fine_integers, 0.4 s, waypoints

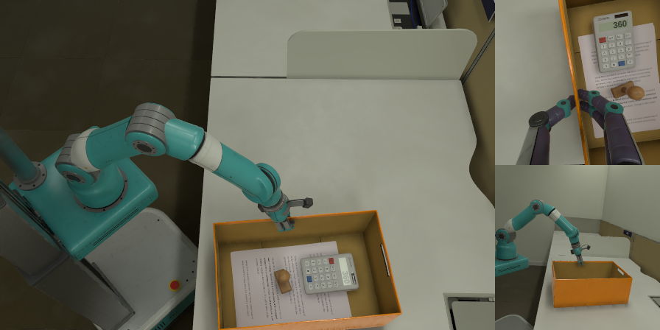R 355 -427 142, 24 -24 -94, -71 -70 0, 0, tips 0 -6 120, 10 5 121, -10 7 122. Camera -31 -682 1247, 34 35 -87, 72 -70 -1
35516,-42685,14175,27418,-11481,4792,0,0,-592,11998,967,501,12142,-967,680,12186

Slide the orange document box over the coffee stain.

33956,-44979,14230,27368,-11505,4797,0,0,1587,10601,967,-1157,11246,-967,-1125,11235
